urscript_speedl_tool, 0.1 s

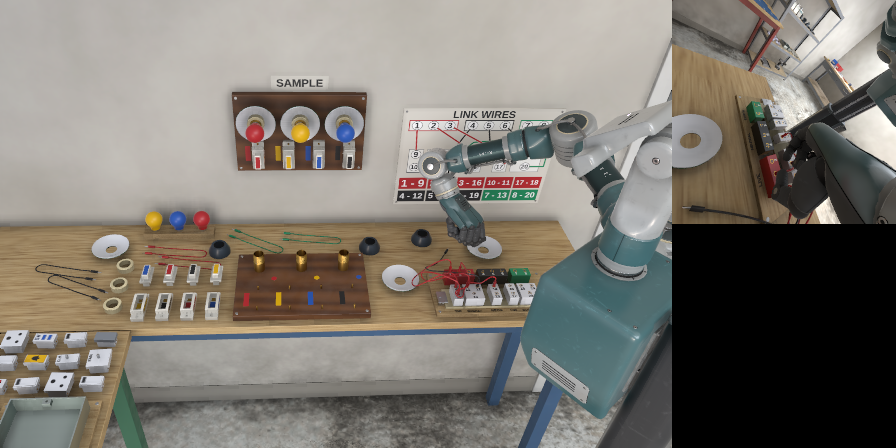R 353 960 1128, 0 99 -11, 74 -8 -66, 5, tips 18 32 106, 18 62 108, 6 44 74, -10 40 66, -22 39 60. Base. Camera 1916, 2 63 78, 100 -3 0

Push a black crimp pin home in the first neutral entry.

speedl(in_tool([0.105, -0.141, 0.072, -0.15, -0.07, -0.91]), a=5)
rq_move(241)
set_thumb([0.000, 0.000, 0.000])
set_index([0.000, 0.000, 0.000])
set_middle([0.000, 0.000, 0.000])
set_ring([0.000, 0.000, 0.000])
set_little([0.000, 0.000, 0.000])
set_base([0.000, 0.000, 0.00])
